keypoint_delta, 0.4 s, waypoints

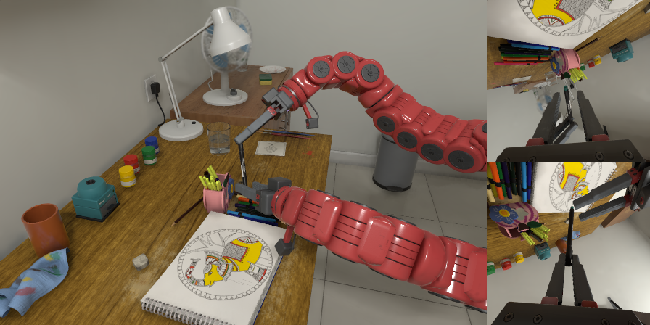R -13 354 712, -76 50 -41, 6 -57 -82, 12. L 4 431 633, -48 30 82, -88 -21 -43, 32. Camera 578, -1 50 86, 100 2 0

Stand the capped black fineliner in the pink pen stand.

R472459524492496521493519536 L515469423500501499500501499
